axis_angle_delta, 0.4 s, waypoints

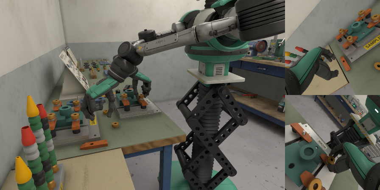R 354 56 84, 0 1 -100, -85 -52 0, 24, tips 14 26 125, 24 65 126, 6 65 126, -10 40 66, -22 40 59. L 502 360 129, 1 0 -100, -98 -18 -1, 38, tips 15 -20 124, 24 -73 125, 6 -73 125, -10 -40 66, -22 -39 59. Base. Camera 389 890 381, -5 -94 -33, -100 5 -1

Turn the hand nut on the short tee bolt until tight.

right position: 0.1 0.0 -0.1; rotation: -0.02 -0.02 -1.00 4.1; gripper: 0.9; thumb: 0.1 1.3 -0.3; index: -0.1 -0.5 -0.2; middle: 0.0 -0.5 -0.3; ring: 0.0 0.0 -0.3; little: 0.1 0.0 -0.2
left position: 0.0 0.0 0.0; gripper: 3.8; thumb: 0.0 0.0 0.0; index: 0.0 0.0 0.0; middle: 0.0 0.0 0.0; ring: 0.0 0.0 0.0; little: 0.1 0.0 0.0
base: 0.0 0.0 0.0
